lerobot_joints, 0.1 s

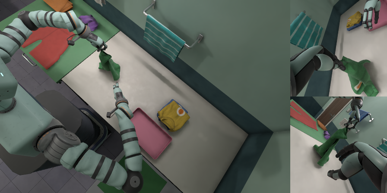R joints 26 83 -32 134 78 -25 9, 407 -172 176, 24 34 -91, 52 74 42, 40, tips 12 13 104, 18 65 105, 3 66 105. L joints 76 46 -43 107 102 -92 44, 497 38 273, 0 0 -100, -58 82 0, 0, tips 8 -48 101, 17 -32 101, 2 -53 104. Torso joints 225. Base. Camera 232 -432 1037, 29 13 -95, 66 -75 10
{"right_j1.pos": 26.0, "right_j2.pos": 83.0, "right_j3.pos": -32.4, "right_j4.pos": 134.4, "right_j5.pos": 78.1, "right_j6.pos": -24.5, "right_j7.pos": 8.7, "right_grip.pos": 49, "right_thumb_x.pos": 12.4, "right_thumb_y.pos": 13.1, "right_thumb_z.pos": 104.4, "right_index_x.pos": 17.6, "right_index_y.pos": 65.3, "right_index_z.pos": 105.1, "right_middle_x.pos": 3.0, "right_middle_y.pos": 65.8, "right_middle_z.pos": 105.2, "left_j1.pos": 75.9, "left_j2.pos": 45.6, "left_j3.pos": -43.2, "left_j4.pos": 107.4, "left_j5.pos": 101.7, "left_j6.pos": -92.1, "left_j7.pos": 44.2, "left_grip.pos": 0, "left_thumb_x.pos": 8.3, "left_thumb_y.pos": -47.6, "left_thumb_z.pos": 101.5, "left_index_x.pos": 16.8, "left_index_y.pos": -32.2, "left_index_z.pos": 101.2, "left_middle_x.pos": 2.2, "left_middle_y.pos": -53.4, "left_middle_z.pos": 104.5, "t1.pos": 224.6, "forward.pos": 0.0, "left.pos": 0.0, "turn_left.pos": 0.0}

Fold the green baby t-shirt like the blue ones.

{"right_j1.pos": 26.6, "right_j2.pos": 83.3, "right_j3.pos": -33.3, "right_j4.pos": 134.4, "right_j5.pos": 77.7, "right_j6.pos": -24.0, "right_j7.pos": 8.9, "right_grip.pos": 49, "right_thumb_x.pos": 12.6, "right_thumb_y.pos": 12.9, "right_thumb_z.pos": 104.4, "right_index_x.pos": 17.6, "right_index_y.pos": 65.1, "right_index_z.pos": 105.1, "right_middle_x.pos": 3.0, "right_middle_y.pos": 65.8, "right_middle_z.pos": 105.1, "left_j1.pos": 75.9, "left_j2.pos": 45.7, "left_j3.pos": -43.4, "left_j4.pos": 107.3, "left_j5.pos": 101.5, "left_j6.pos": -91.8, "left_j7.pos": 44.0, "left_grip.pos": 0, "left_thumb_x.pos": 18.3, "left_thumb_y.pos": -76.8, "left_thumb_z.pos": 81.8, "left_index_x.pos": 14.1, "left_index_y.pos": -17.3, "left_index_z.pos": 90.9, "left_middle_x.pos": 3.6, "left_middle_y.pos": -42.4, "left_middle_z.pos": 100.0, "t1.pos": 225.2, "forward.pos": 0.0, "left.pos": 0.0, "turn_left.pos": 0.0}
